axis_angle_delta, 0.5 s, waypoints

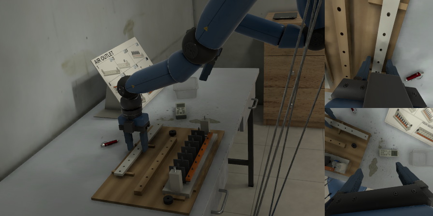R 407 -225 217, 42 -1 -91, 48 -85 23, 94. L 563 76 36, 0 0 -100, 100 -1 0, 46. Base. Camera 40 1060 645, 36 -85 -39, -93 -34 -10

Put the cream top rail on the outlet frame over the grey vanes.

right position: 0.0 0.0 0.0
left position: 0.0 0.0 -0.5; rotation: -0.04 -0.13 0.99 0.5; gripper: 0.6
